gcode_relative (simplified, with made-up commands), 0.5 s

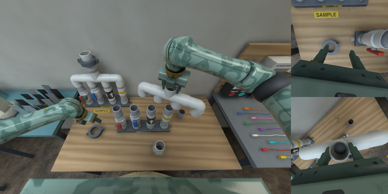R 463 -121 1106, 23 -11 -97, -44 -90 0, 57. L 414 310 889, 25 -7 -96, -26 -96 0, 66. Base. Head 0 50. Camera 117 0 1456, 64 0 -77, 0 -100 0

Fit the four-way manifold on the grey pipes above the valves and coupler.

T1 G91 G1 X-6.7 Y112.8 Z8.3 A0.0 B-0.3 C22.6 S41.6
